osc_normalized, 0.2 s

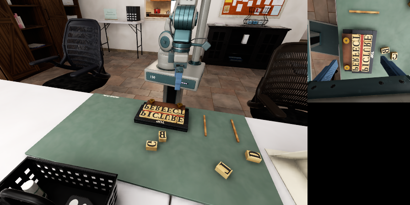R 397 145 220, 0 0 -100, 96 29 0, 110. Base. Camera 927 263 476, -75 -32 -57, -40 92 1

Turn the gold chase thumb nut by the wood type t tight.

done
